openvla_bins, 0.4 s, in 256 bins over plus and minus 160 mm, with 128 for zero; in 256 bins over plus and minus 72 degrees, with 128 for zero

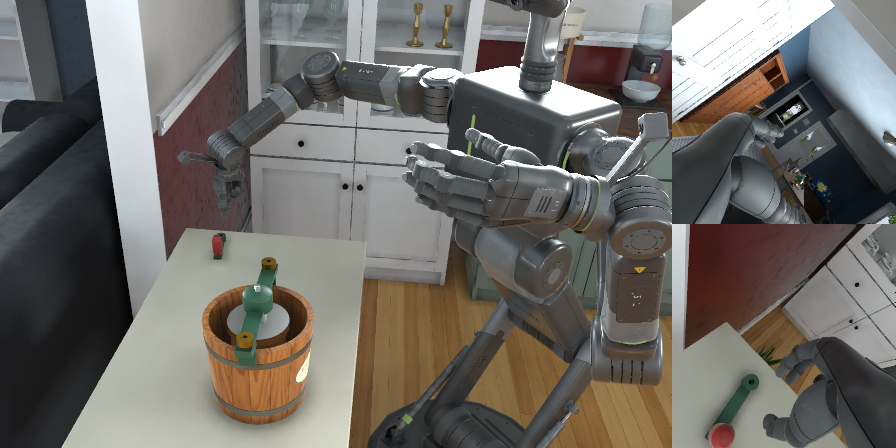R -297 -41 1747, -1 92 38, -13 -38 92, 44, tips 15 17 124, 24 76 125, 6 76 126, -10 40 66, -21 39 59. L 126 -87 727, -73 -49 48, 64 -26 72, 96, tips 15 12 123, 21 -106 124, 4 -106 125, -13 -107 122, -28 -104 102. Base. Camera 964, 4 -87 -50

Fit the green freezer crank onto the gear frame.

120 125 151 127 133 131 118 128 128 128 128 128 128 128 128 128 128 128 128 128 128 128 128 128 128 128 128 128 255 128 128 128 128 128 128 128 128 128 128 128 128 128 128 128 128 128 128
